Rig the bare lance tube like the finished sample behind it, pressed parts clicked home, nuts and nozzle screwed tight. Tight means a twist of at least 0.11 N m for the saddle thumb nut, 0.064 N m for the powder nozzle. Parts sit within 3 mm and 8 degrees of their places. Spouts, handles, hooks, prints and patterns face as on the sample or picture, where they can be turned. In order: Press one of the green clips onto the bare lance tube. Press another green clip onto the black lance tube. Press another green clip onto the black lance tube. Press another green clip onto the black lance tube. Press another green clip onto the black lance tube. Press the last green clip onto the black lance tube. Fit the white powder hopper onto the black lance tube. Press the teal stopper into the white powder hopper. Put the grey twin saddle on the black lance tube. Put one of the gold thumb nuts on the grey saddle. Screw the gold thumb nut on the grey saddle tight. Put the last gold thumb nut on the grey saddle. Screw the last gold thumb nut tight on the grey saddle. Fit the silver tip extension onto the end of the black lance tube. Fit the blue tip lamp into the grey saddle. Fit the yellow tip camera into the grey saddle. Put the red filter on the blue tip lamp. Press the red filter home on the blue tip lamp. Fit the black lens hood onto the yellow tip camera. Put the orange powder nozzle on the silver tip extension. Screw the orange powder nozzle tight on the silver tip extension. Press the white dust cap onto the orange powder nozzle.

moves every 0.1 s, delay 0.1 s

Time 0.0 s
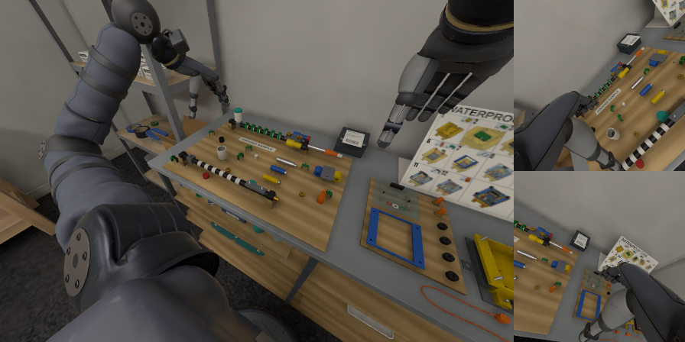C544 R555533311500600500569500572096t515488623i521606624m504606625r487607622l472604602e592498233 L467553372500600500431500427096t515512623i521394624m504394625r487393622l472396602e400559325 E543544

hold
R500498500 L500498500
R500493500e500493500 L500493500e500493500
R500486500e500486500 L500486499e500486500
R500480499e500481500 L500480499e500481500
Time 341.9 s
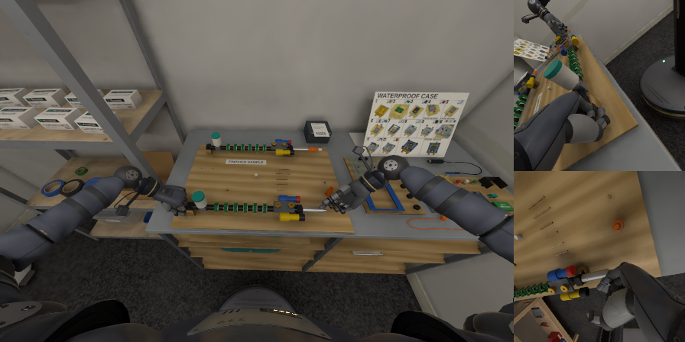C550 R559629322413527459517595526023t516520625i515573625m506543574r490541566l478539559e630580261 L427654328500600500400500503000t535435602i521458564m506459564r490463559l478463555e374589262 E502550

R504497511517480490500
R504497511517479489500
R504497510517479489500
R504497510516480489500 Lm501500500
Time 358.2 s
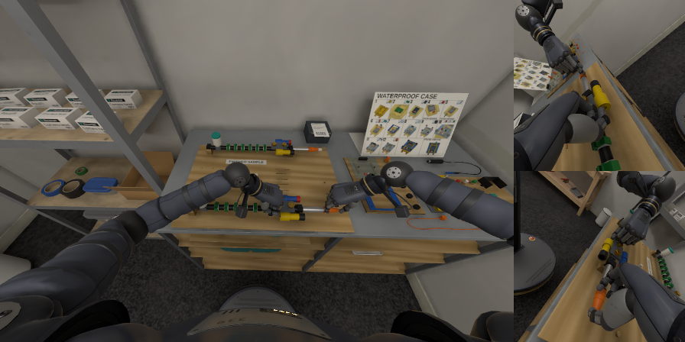C550 R571640321500600500400500504020t514523624i516571625m507543574r490540566l478540559e634571259 L514642323502600504400502503000t535435602i521458564m506460564r490463559l478463555e419608293 E502550

R502501511i499499500 Lm499498504
R502502509
R502504509
R502505509
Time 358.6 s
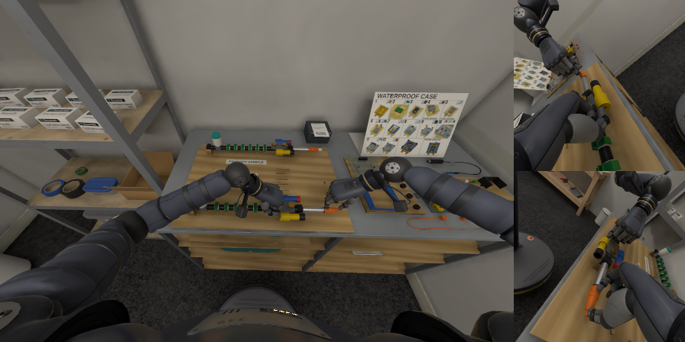C550 R571639325499600500400499504019t515523625i515570625m507543574r490540566l478540559e633572262 L514642323502600504400502503000t535435602i521458564m505460564r490463559l478463555e419608293 E502550

R502507508
R502507507e497500507
R501502506
R501495503i500500501
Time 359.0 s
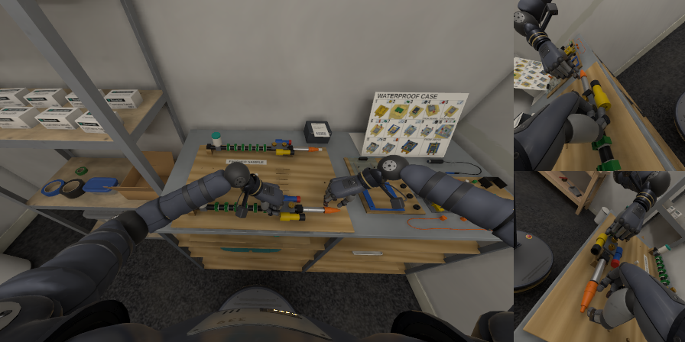C550 R572641327500600500400500504019t515523625i515570625m507543574r490540566l478540559e632573263 L514643323502600504400502503000t535435602i521458564m505460564r490463559l478463555e418608293 E502550

R501492488
R501495475 Lm501499504
R501504480i500500499
R501510494
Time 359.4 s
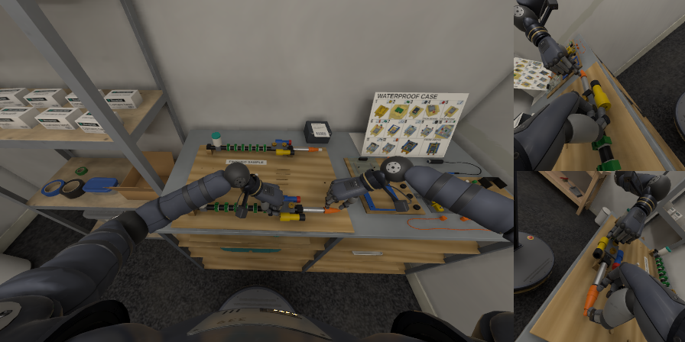C550 R571639321500600500400500504019t515523625i515571626m507543574r490540566l478540559e634570258 L514643323502600504400502503000t535435602i521458564m505460564r490463559l478463555e418608293 E502550

R501507504 Lm500498503
R501501507
R501499509
R501499510
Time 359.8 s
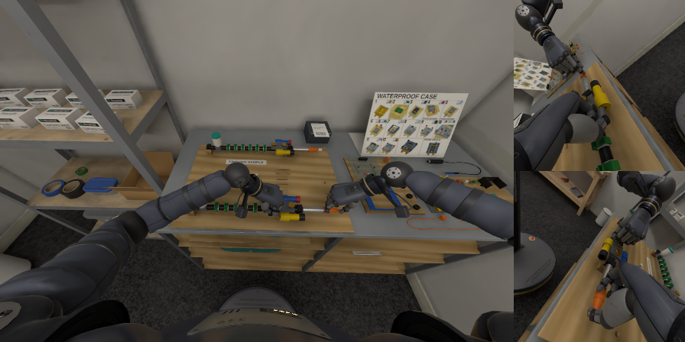C550 R571640321500600500400500504019t515523625i515570625m507543574r490540566l478540559e634571259 L514643323502600504400502503000t535435602i521458564m506460564r490463559l478463555e419608293 E502550

R502500511
R502502511i499502501
R502504510 Lm499498503
R502505509
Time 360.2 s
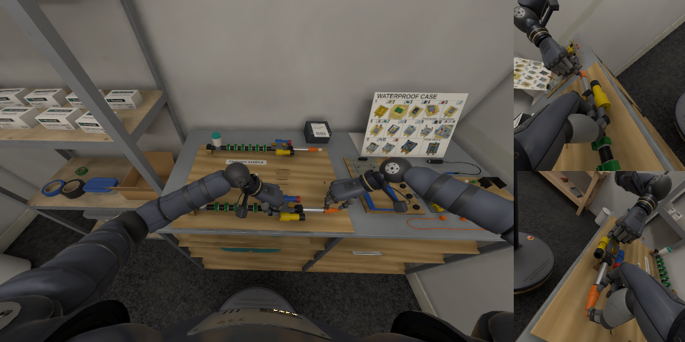C550 R571639325499600500400499504019t515523625i515570625m507543574r490540566l478540559e633572262 L514643323502600504400502503000t535435602i521458564m506460564r490463559l478463555e419608293 E502550

R502508508
R501507507i500502501
R501501506
R501495503
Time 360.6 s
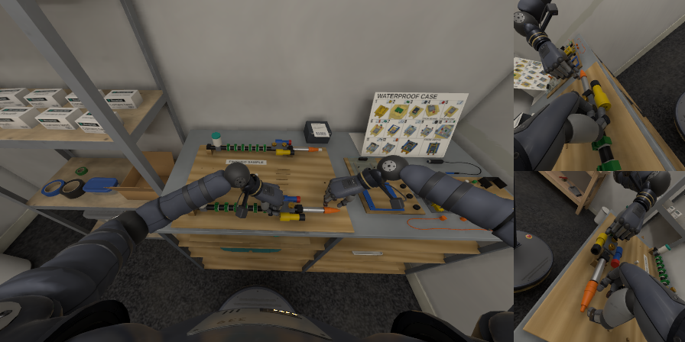C550 R571641328499600500400499504020t515523625i514571626m507543574r490540566l478540559e632573263 L514643323502600504400502503000t535435602i521458564m505460564r490463559l478463555e419608293 E502550

R501493489i500499499
R501495475
R501503479i500499499 Lm501498503
R501510493
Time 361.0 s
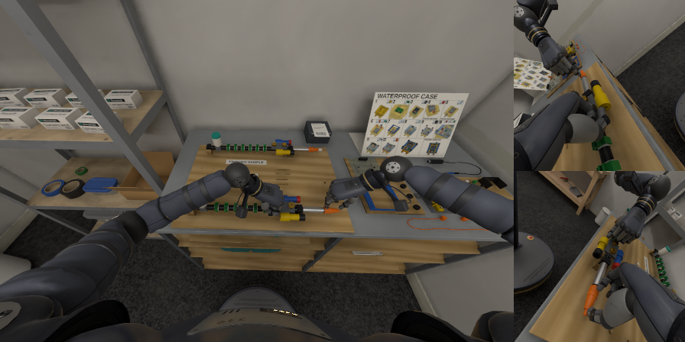C550 R571639321500600500400500504020t515523625i515571625m507543574r490540566l478540559e634570258 L514643323502600504400502503000t535435602i521458564m505460564r490463559l478463555e419608293 E502550

R500508504
R501501508 Lm500499504
R502498509
R502499510
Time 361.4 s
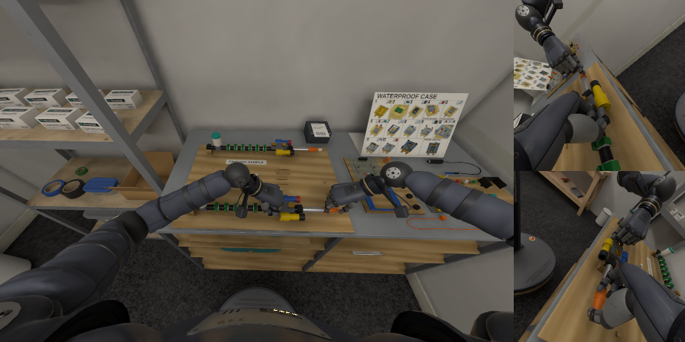C550 R571640322500600500400500504019t515523625i516570625m507543574r490540566l478540559e634571260 L514643323502600504400502503000t535435602i521458564m506460564r490463559l478463555e419608293 E502550

R502501511
R502502510
R502504510i499501501
R502505510 Lm499498503
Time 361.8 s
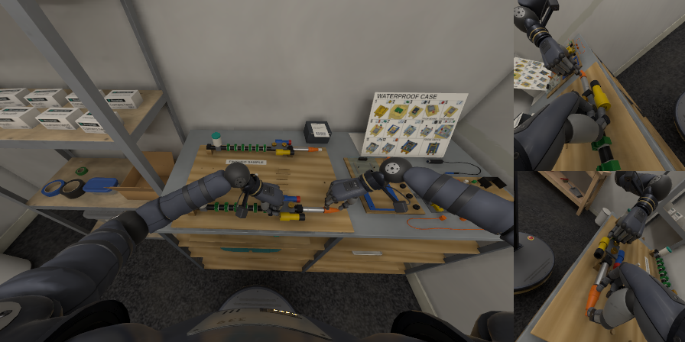C550 R571640325499600500400499504019t515523625i516570625m507543574r490540566l478540559e633572261 L514643323502600504400502503000t535435602i521458564m506460564r490463559l478463555e419608293 E502550

R502506507i499502501
hold
Ri500502500
hold
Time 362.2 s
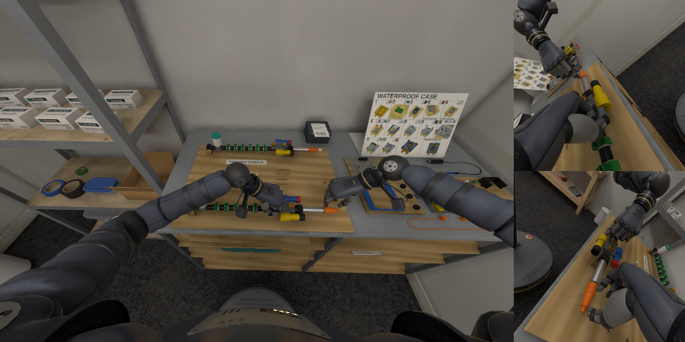C550 R572640327499600500400499504019t515523625i514571626m507543574r490540566l478540559e632573262 L514643323502600504400502503000t535435602i521458564m505460564r490463559l478463555e419608293 E502550

hold
R501504502
R501505504e498499506
R501501505
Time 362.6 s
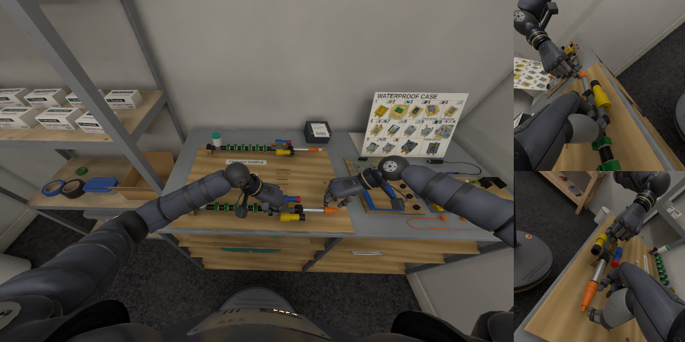C550 R572641327500600500400500504020t515523625i514571625m507543574r490540566l478540559e632573263 L514643323502600504400502503000t535435602i521458564m505460564r490463559l478463555e419608293 E502550

R501494503 Lm501499504
R501492489i501499500
R500495476i500499500
R501504481i500499500
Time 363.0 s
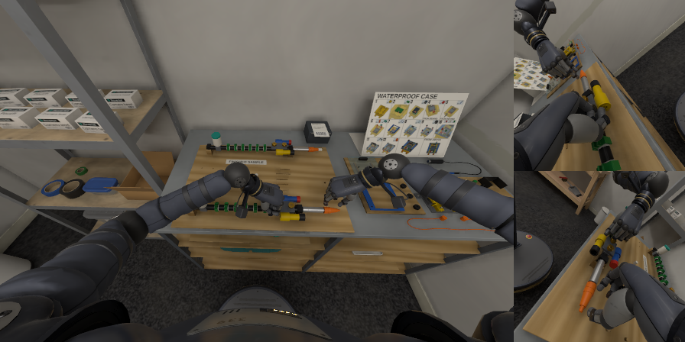C550 R572639326500600500400500504020t515523625i515572626m507543574r490540566l478540559e633571262 L514643323502600504400502503000t535435602i521458564m506460564r490463559l478463555e419608293 E502550

R501511494
R501509504
R501502507
R502498509 Lm499498503
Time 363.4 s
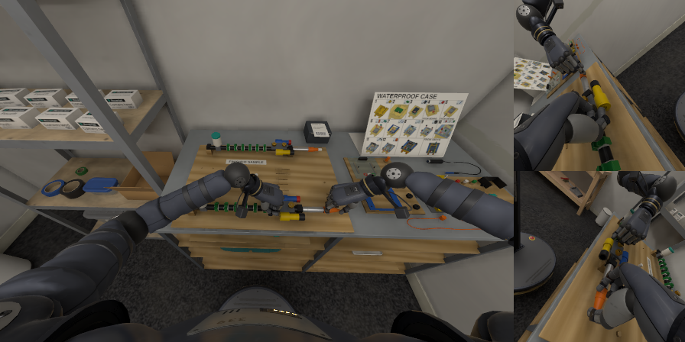C550 R571641321500600500400500504019t515523625i516570625m507543574r490540566l478540559e634571259 L514643323502600504400502503000t535435602i521458564m506460564r490463559l478463555e418608293 E502550

R502498511
R502500513
R502503512i498501500
R502505510
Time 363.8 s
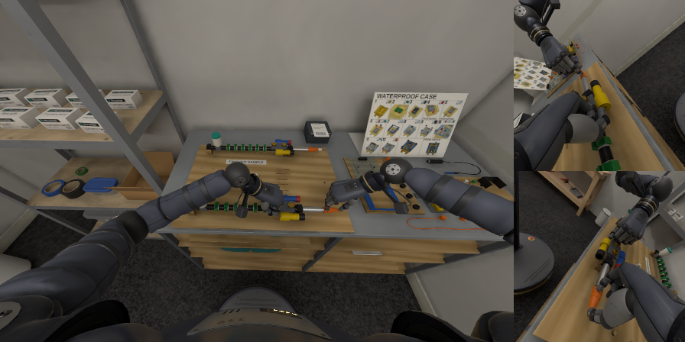C550 R571640324499600500400499503019t515523625i516570625m507543574r490540566l478540559e633571261 L514643323502600504400502503000t535435602i521458564m505460564r490463559l478463555e419608293 E502550

R503506510500500499500
R503509509 Lm500498503
R502509507i499502500
R501502506i500501500
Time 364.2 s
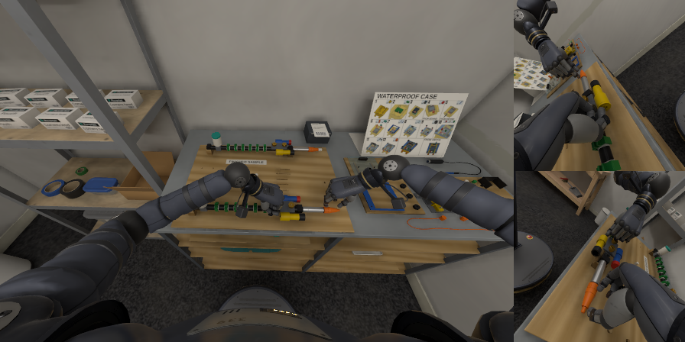C550 R572640327499600500400499504020t515523625i514571625m507543574r490540566l478540559e632572263 L514643323502600504400502503000t535435602i521458564m505460564r490463559l478463555e419608293 E502550

R502494503
R501492489
R500495476i501499500
R500503481
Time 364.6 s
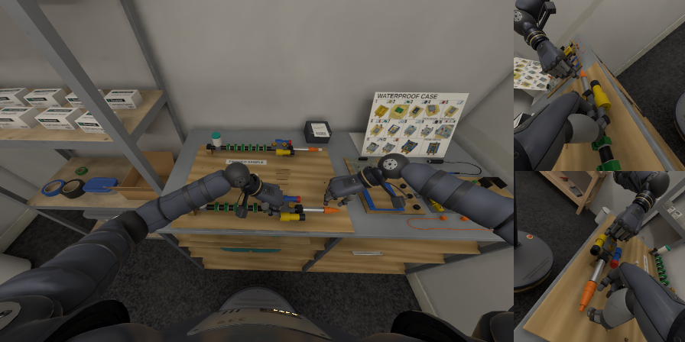C550 R572639326500600500400500503020t515523625i514572625m507543574r490540566l478540559e632572262 L514643323502600504400502503000t535435602i521458564m505460564r490463559l478463555e419608293 E502550

R501510494
R501509504
R501502507
R502498509
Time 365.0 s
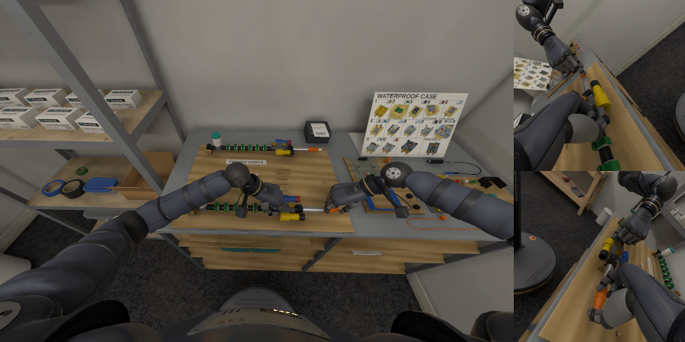C550 R571641321500600500400500503019t515523625i516570625m507543574r490540566l478540559e634571259 L514643323502600504400502503000t535435602i521458564m505460564r490463559l478463555e418608293 E502550

R502498511i498501500
R502501511
R502503511
R503505510 Lm500499504
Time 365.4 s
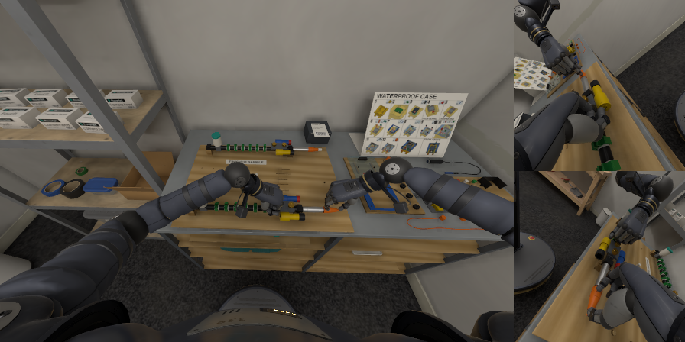C550 R571640324500600500400500503019t515523625i516570625m507543574r490540566l478540559e633572261 L514643323502600504400502503000t535435602i521458564m505460564r490463559l478463555e419608293 E502550

R503506510i498502501
R503509509
R502509507
R501501505
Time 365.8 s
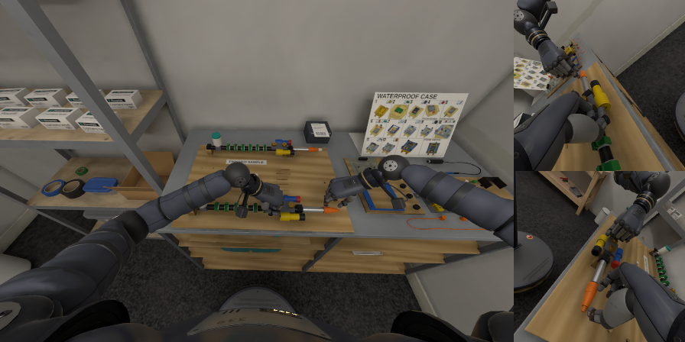C550 R572641327500600500400500504020t515523625i514571626m507543574r490540566l478540559e632573263 L514643323502600504400502503000t535435602i521458564m506460564r490463559l478463555e419608293 E502550

R501494503
R501492489i501500500e506490492 Lm500498503
R501495476i501499500e510487482
R500504481e506494487
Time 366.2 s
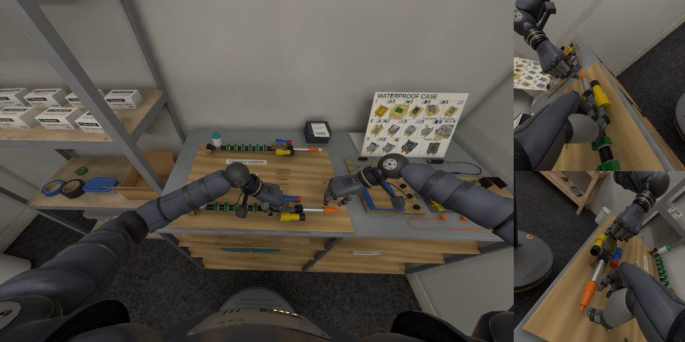C550 R572639324500600500400500503020t515523625i514572626m507543574r490540566l478540559e634570260 L514642323502600504400502503000t535435602i521458564m505460564r490463559l478463555e419608293 E502550

R501511494
R501508504
R501501507
R501498509i499500499
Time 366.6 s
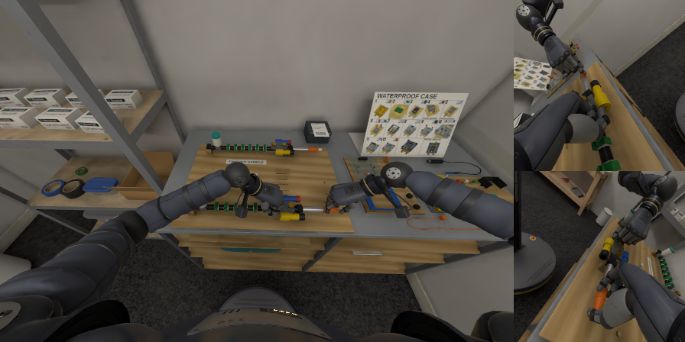C550 R571641321500600500400500503019t515523625i516571626m507543574r490540566l478540559e634571260 L514643323502600504400502503000t535435602i521458564m506460564r490463559l478463555e419608293 E502550

R501498511
R502500512
R503503511i498501500
R502505510 Lm499498503
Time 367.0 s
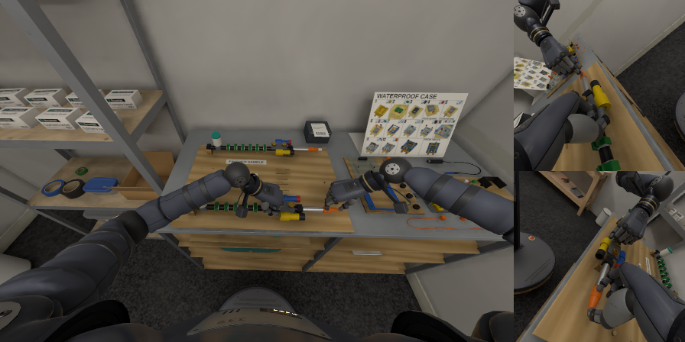C550 R571640324500600500400500503019t515523625i516570625m507543574r490540566l478540559e633571261 L514643323502600504400502503000t535435602i521458564m506460564r490463559l478463555e419608293 E502550

R502506509
R503506507
Ri499502501
R502505501
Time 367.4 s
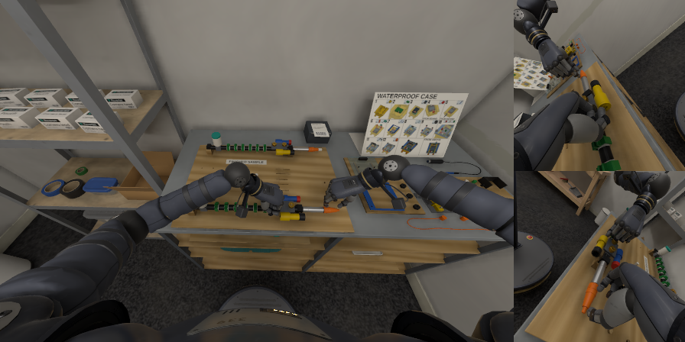C550 R572640327499600500400499504019t515523625i514571625m507543574r490540566l478540559e632572263 L514642323502600504400502503000t535435602i521458564m505459564r490463559l478463555e419608293 E502550

Ri500501501
hold
Lm501499504
hold
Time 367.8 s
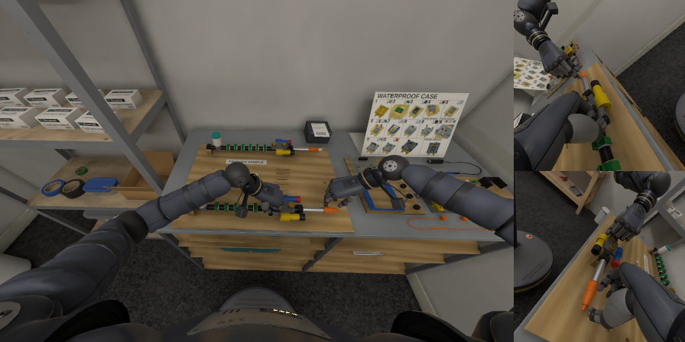C550 R572640327500600501400500504020t515523625i514571626m507543574r490540566l478540559e632572263 L514642323502600504400502503000t535435602i521458564m505459564r490463559l478463555e419608293 E502550

Ri501500500
hold
R501505502
R501505504
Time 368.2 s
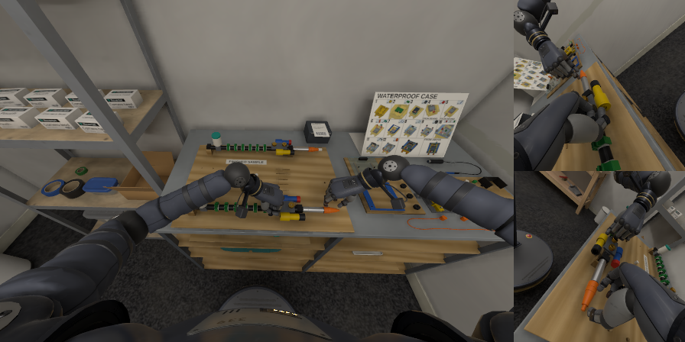C550 R572641327500600501400500504020t515523625i514571626m507543574r490540566l478540559e632572263 L514642323502600504400502503000t535435602i521458564m506460564r490463559l478463555e419608293 E502550

R501499505i501500500
R501493503
R501491492
R501494484
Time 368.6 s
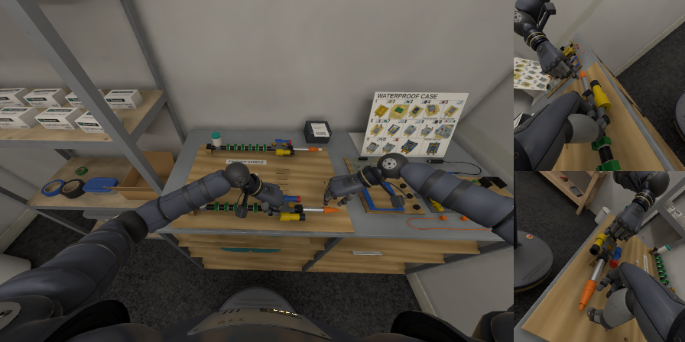C550 R572638326500600500400500503020t515523625i515571626m507543574r490540566l478540559e632571262 L514642323502600504400502503000t535435602i521458564m506460564r490463559l478463555e419608293 E502550

R501503487 Lm499498503
R501509496
R501508502
R501504506
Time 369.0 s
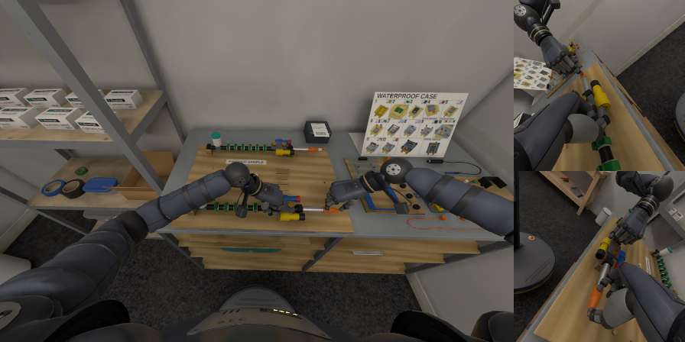C550 R571639323500600500400500503019t515523625i516571625m507543574r490540566l478540559e633571260 L514643323502600504400502503000t535435602i521458564m505460564r490463559l478463555e418608293 E502550

R502504508i499500500 Lm500498503
R502505508
R502506509
R502507508i498502501
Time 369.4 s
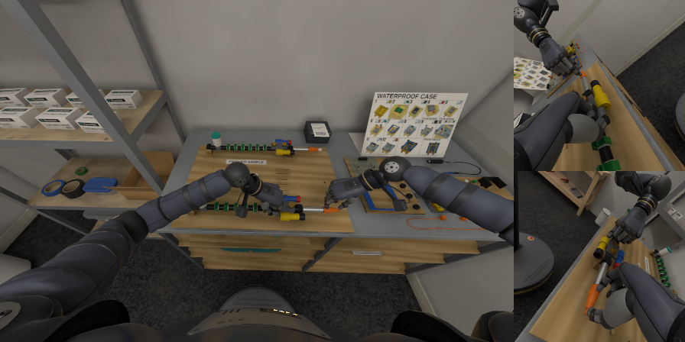C550 R571639325499600500400499503019t515523625i516569625m507543574r490540566l478540559e633572262 L514643324502600504400502503000t535435602i521458564m505459564r490463559l478463555e419608294 E502550

R503507506
hold
hold
hold
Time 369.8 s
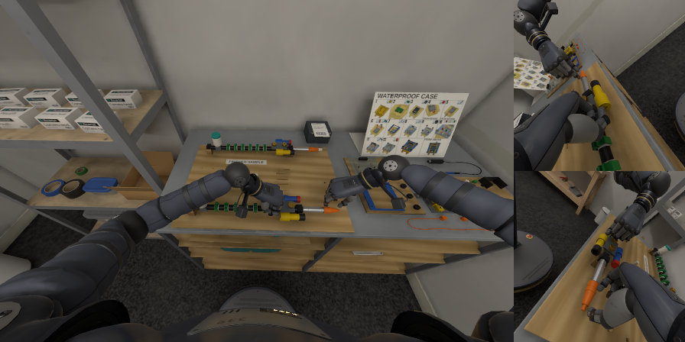C550 R572640327500600500400500504020t515523625i514571626m507543574r490540566l478540559e632572263 L514642323502600504400502503000t535435602i521458564m505459564r490463559l478463555e418608293 E502550

R500505501 Lm501499504
R500506503i501500500
R501501505
R501494504
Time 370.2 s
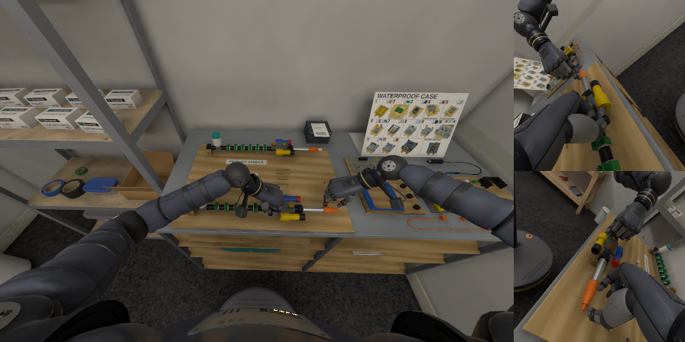C550 R572641328500600500400500504020t515523625i514571626m507543574r490540566l478540559e632573263 L514642323502600504400502503000t535435602i521458564m506460564r490463559l478463555e419608293 E502550

R501491495
R501493484
R501502485
R501509494 Lm499498503
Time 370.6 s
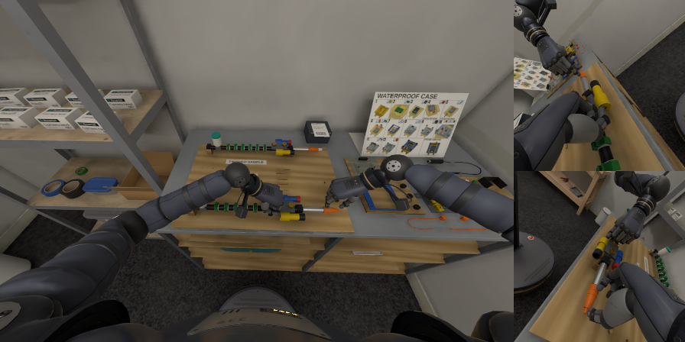C550 R572638324500600500400500504020t515523625i515571626m507543574r490540566l478540559e633571261 L514642323502600504400502503000t535435602i521458564m506460564r490463559l478463555e419608293 E502550

R501509502
R501505506
R502505508
R502505508
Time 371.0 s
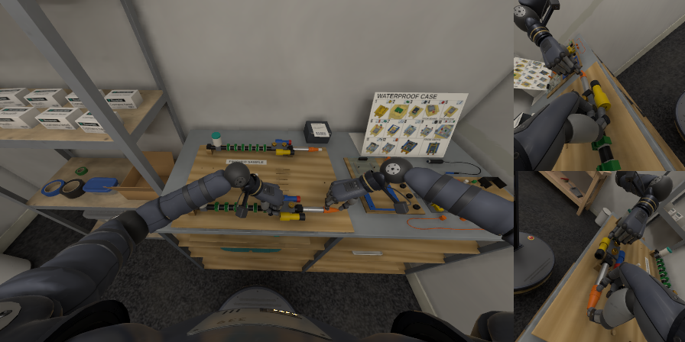C550 R571639324499600500400499503019t515523625i516570625m507543574r490540566l478540559e633572261 L514643323502600504400502503000t535435602i521458564m505460564r490463559l478463555e419608293 E502550

R503506509i499501500e497500508
R503507509
R503508507i498501500
hold
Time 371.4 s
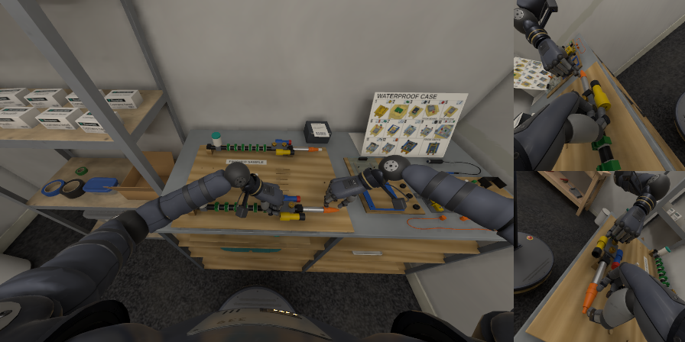C550 R571640327499600500400499503019t515523625i515571625m507543574r490540566l478540559e632572263 L514643323502600504400502503000t535435602i521458564m505460564r490463559l478463555e419608293 E502550

hold
Ri500501500
hold
hold
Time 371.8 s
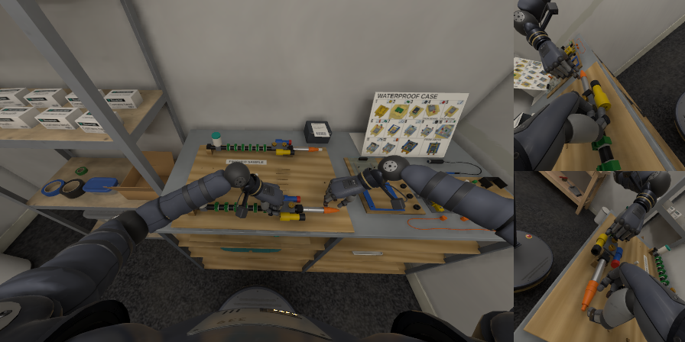C550 R572640327500600501400499504020t515523625i514571625m507543574r490540566l478540559e632572263 L514642323502600504400502503000t535435602i521458564m505460564r490463559l478463555e419608293 E502550

R501505501i501500500
R501506503
R501501505i501499500
R501494504
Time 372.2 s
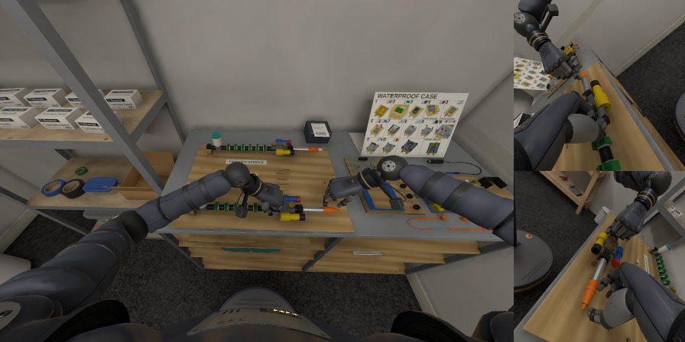C550 R572641328500600500400500504020t515523625i515572625m507543574r490540566l478540559e632572264 L514642323502600504400502503000t535435602i521458564m505460564r490463559l478463555e419608293 E502550

R501491495 Lm501499503
R501493484
R501501485
R501509494
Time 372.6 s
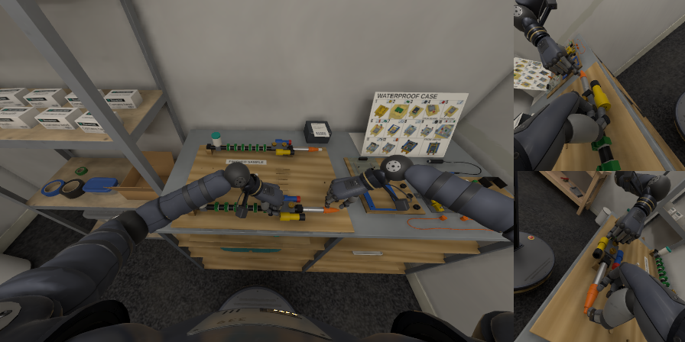C550 R572638323500600500400500504020t515523625i515571625m507543574r490540566l478540559e633570260 L514643323502600504400502503000t535435602i521458564m506460564r490463559l478463555e418608293 E502550

R501509502
R501504506 Lm499499503
R502504508
R502505509i499501501
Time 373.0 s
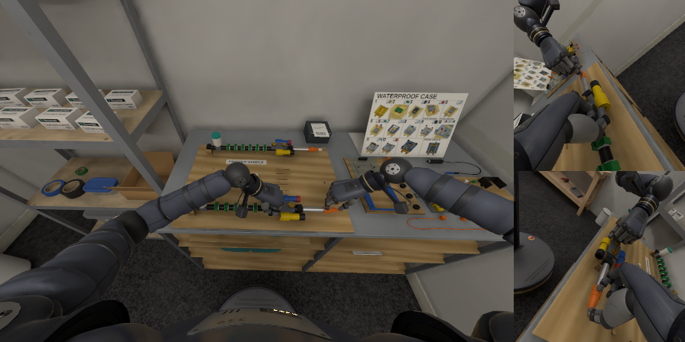C550 R571640324499600500400499503019t515523625i516570625m507543574r490540566l478540559e633571261 L514643323502600504400502503000t535435602i521458564m506460564r490463559l478463555e419608294 E502550

R502506509 Lm499498503
R502507508i498502501
R503508506i498503501
hold
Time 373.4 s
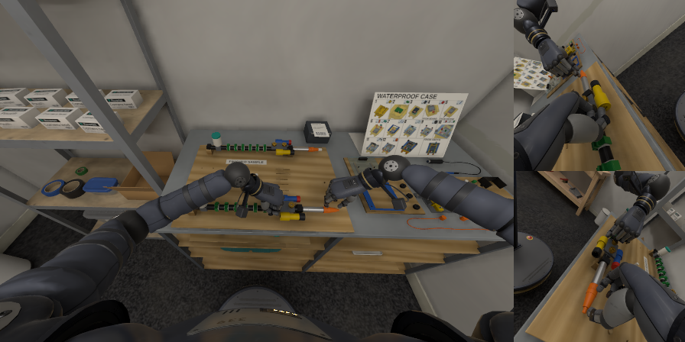C550 R572640327499600500400499504019t515523625i514570625m507543574r490540566l478540559e632572263 L514643323502600504400502503000t535435602i521458564m505460564r490463559l478463555e419608293 E502550

Ri500502501
hold
Lm501498503
Ri501501500
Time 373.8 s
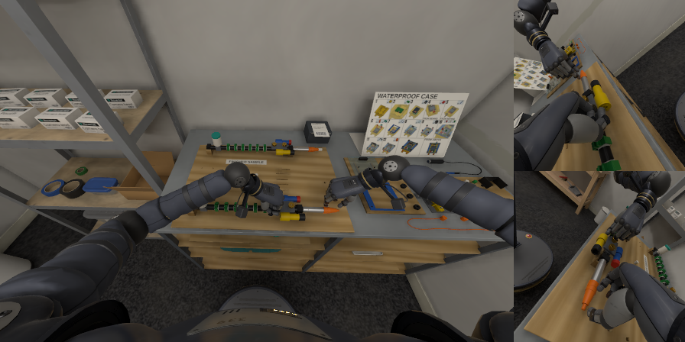C550 R572640327500600501400500504020t515523625i514571626m507543574r490540566l478540559e632572262 L514642323502600504400502503000t535435602i521458564m505460564r490463559l478463555e418608293 E502550

R500504500
R500506501
R501503504i501501500
R501496506
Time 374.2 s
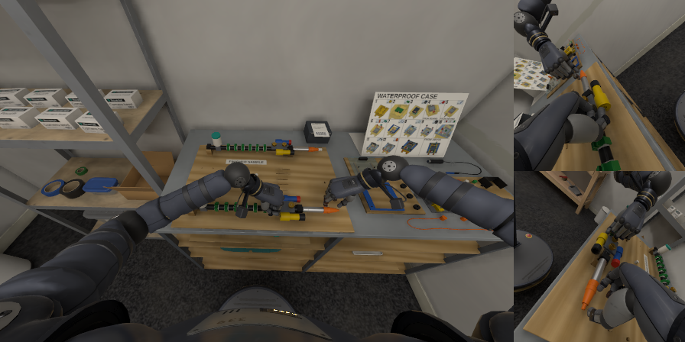C550 R572641327500600500400500504020t515523625i514571626m507543574r490540566l478540559e632573263 L514643323502600504400502503000t535435602i521458564m506459564r490463559l478463555e419608293 E502550

R501492499i501500499
R500491487
R501498484i500499500
R501507491 Lm499499504
